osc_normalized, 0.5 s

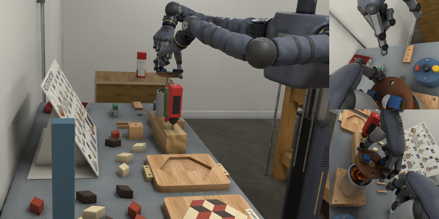R 478 -310 255, 0 0 -100, 66 75 0, 69, tips 15 -12 123, 15 101 125, 6 43 74, -10 41 66, -21 39 60. L 515 -184 218, -7 -6 -100, -49 87 -2, 91, tips 15 6 125, 24 -100 126, 6 -99 126, -10 -43 56, -22 -42 51. Base. Camera 1147 1190 509, -40 -87 -28, -92 39 7

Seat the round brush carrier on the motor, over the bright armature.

[0.000, 0.000, 0.000, 0.000, 0.000, 0.000, 0.16, 0.005, 0.151, -0.072, 0.000, -0.119, -0.027, 0.000, 0.000, 0.000, 0.000, 0.000, 0.000, 0.000, 0.000, 0.000, -0.005, -0.002, -0.057, -0.012, 0.006, 0.000, -0.59, 0.000, 0.000, 0.000, 0.000, 0.000, 0.000, 0.000, 0.000, 0.000, 0.000, 0.000, 0.000, 0.000, 0.000, 0.000, 0.000, 0.000, 0.000]
